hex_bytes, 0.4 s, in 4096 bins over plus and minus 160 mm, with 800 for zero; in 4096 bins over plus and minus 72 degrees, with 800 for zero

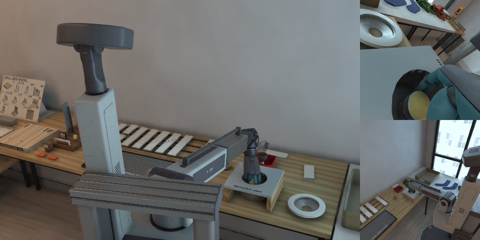R 295 1129 1630, 0 100 7, 2 7 -100, 41, tips 4 18 121, 26 72 123, 8 76 123, -8 28 64, -17 31 57. Base. Camera 1196, -3 43 90, 100 6 0

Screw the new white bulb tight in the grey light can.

7F77FF7FA7FA81A962BF786C8157F27F57F67F77FC7F57EE800800800800800800800800800
